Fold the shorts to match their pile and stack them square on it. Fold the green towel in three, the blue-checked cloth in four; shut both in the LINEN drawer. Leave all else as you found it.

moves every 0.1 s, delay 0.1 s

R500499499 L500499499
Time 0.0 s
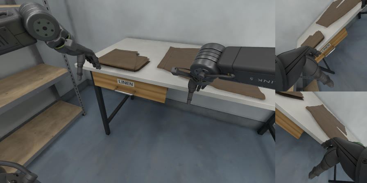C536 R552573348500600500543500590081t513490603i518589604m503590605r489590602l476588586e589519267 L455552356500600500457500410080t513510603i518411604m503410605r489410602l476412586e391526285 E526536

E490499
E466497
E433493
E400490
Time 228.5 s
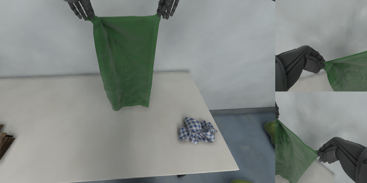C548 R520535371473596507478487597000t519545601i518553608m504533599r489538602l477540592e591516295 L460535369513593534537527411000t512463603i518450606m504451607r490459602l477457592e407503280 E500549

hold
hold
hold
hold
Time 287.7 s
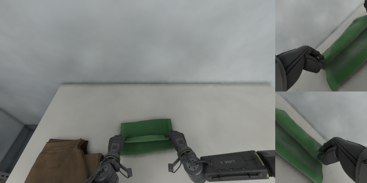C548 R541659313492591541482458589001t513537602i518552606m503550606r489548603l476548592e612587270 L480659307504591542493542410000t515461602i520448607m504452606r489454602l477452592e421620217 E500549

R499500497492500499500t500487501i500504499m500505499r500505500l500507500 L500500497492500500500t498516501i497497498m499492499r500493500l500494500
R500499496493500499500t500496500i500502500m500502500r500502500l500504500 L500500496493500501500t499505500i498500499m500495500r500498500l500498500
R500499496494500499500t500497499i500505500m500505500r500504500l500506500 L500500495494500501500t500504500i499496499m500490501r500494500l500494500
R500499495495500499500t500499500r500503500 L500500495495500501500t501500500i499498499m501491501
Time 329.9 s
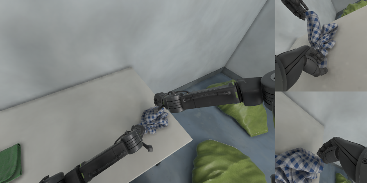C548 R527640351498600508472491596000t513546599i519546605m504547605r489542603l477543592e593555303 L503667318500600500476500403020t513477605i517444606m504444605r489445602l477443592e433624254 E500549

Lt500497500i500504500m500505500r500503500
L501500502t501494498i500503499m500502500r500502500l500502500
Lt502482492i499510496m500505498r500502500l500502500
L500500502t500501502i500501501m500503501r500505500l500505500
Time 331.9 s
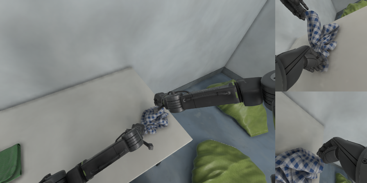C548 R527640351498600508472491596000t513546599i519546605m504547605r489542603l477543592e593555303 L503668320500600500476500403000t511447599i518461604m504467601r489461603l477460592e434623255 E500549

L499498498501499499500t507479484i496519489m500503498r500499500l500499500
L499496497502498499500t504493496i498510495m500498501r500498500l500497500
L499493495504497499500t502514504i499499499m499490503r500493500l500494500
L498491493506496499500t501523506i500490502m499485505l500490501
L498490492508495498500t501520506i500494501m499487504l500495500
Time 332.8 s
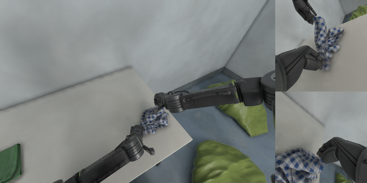C548 R527640351498600508472491596000t513546599i519546605m504547605r489542603l477543592e593555303 L503663317502599513486513402000t511449597i518461603m504466599r489451602l477449592e434625249 E500549

L500493493508493499500t500527508i502484502m498481506r500495500l500495500
L500494493508493499500t499525508i502487503m498485506r500498500l500498500
L500494493508493499500t499527508i502484505m497483507r500496500l500497500
L500495494509493500500t498527508i502485505m497485506r500498500
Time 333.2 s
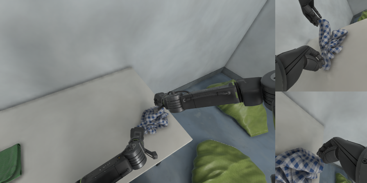C548 R527640351498600508472491596000t513546599i519546605m504547605r489542603l477543592e593555303 L503660315501597523494523403000t512450597i518459600m504462597r489447602l477445592e436626244 E500549

L500496494509493500500t498530507i503482505m498482507r500496500l500496500
L501497494508493500500t498528507i504485505m498484506r500499500l500499500
L501497495507494499500t497530507i504482505m498483507r500497500l500497500
L501498496506495499500t496527507i503484505r501500500l500499500
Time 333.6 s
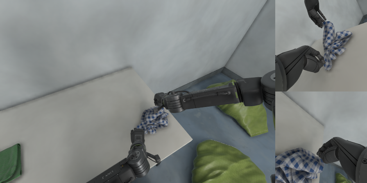C548 R527640351498600508472491596000t513546599i519546605m504547605r489542603l477543592e593555303 L503659314498595533503533406000t512459599i520453603m503455600r489444602l477442592e438626240 E500549

L500499497504496500500t499517502i500489502m499488503r500494500l500494500
L500499498503497500500t501511500i499491500m500489501r500494500l500492500
Li498494500r500494500
Lt501504500i498497500m501496500r500496500
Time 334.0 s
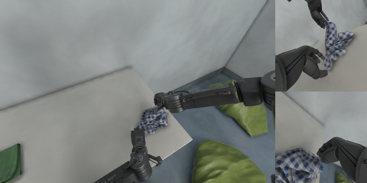C548 R527640351498600508472491596000t513546599i519546605m504547605r489542603l477543592e593555303 L503659313497593537507537407036t510485604i521436606m501437605r489438603l476435592e440627238 E500549

Lt501501500i498500500m501499500
Lm501500500
Lt501499500l500499500
L499500502498501500500i499501500m501501501l501500500
L498500507496501500500m501500501r500501500l500499500
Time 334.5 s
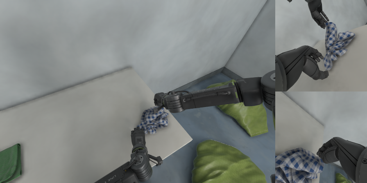C548 R527640351498600508472491596000t513546599i519546605m504547605r489542603l477543592e593555303 L504659313497593537507538408040t511487604i519435606m503434605r489435603l477433592e440627237 E500549

L498500513493501500500t501497500i499502499m501500500l500501500
L498501519490502500500t502491499i499505499m500502499l500502500
L498503520488502499500t501498501i499502500r500501500
L498504517487503499500t501493500i500504500m500504500
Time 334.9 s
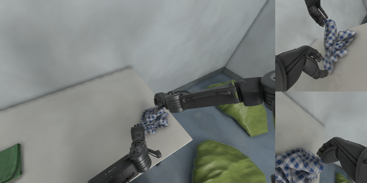C548 R527640351498600508472491596000t513546599i519546605m504547605r489542603l477543592e593555303 L503659318498596529506529404032t513482604i518438605m503436605r489436603l477434592e441627241 E500549

L498506513487502499500t500503501i500498501m500501501
L499509509488502499500i500498500
L499513506490501500500m500499500
L499514504492501500500
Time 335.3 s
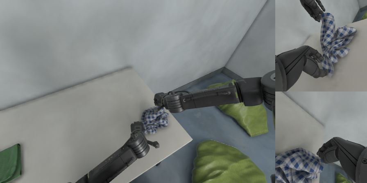C548 R527640351498600508472491596000t513546599i519546605m504547605r489542603l477543592e593555303 L503662322500599514503514401033t513483605i517438605m503437606r489436603l477435592e442626247 E500549

L499514502494501500500t500501500
L500511501495501500500
L499507500
hold
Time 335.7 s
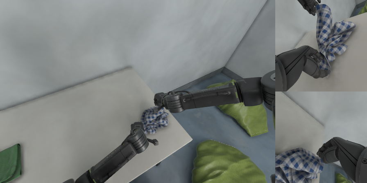C548 R527640351498600508472491596000t513546599i519546605m504547605r489542603l477543592e593555303 L503667323500600506502506400034t512484605i517437605m503437605r489436603l477435592e444626249 E500549

L499502499
Lt500501500
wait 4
Li501499501
hold
Lt501501500
Li500499500m500499500
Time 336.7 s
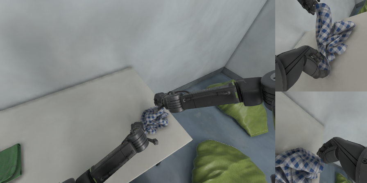C548 R527640351498600508472491596000t513546599i519546605m504547605r489542603l477543592e593555303 L503667323500600505502505400035t513484604i518437606m503436605r489436603l477435592e444626250 E500549

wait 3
Li500501500r500503500l500502500
L499502498t501489498i499507498m500503499r500506500l500506500
L499502497t502474493i499515497m500507499
L499501497t504462484i499521494m500511497r500504500
L499500497t504467483i500520493m500512497r500504500l500504500
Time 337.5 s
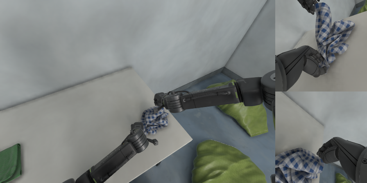C548 R527640351498600508472491596000t513546599i519546605m504547605r489542603l477543592e593555303 L503668323500600505502505400011t514467601i517447604m503441604r489442603l477440592e444626249 E500549

Lt503481489i500514494m500510497r500506500l500506500
L500500497t502489494i499513495m500506499r500506500l500507500
L500500497t498518509i499495503m500495504r500502500l500502500
L500499497t498515507i500495502m500494504r500503500l500503500
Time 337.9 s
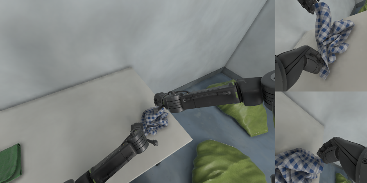C548 R527640351498600508472491596000t513546599i519546605m504547605r489542603l477543592e593555303 L502668322499600505502505400000t514455596i518451603m503452601r489447603l477446592e444626249 E500549

L499499497t500506504i501500501m500498502r500503500l500503500
L499500497t500506502i501501501m500502501r500501500l500501500
Lt501495499i500502500m500501500r500502499l500502500
L499501497t502482492i499509496m500504498
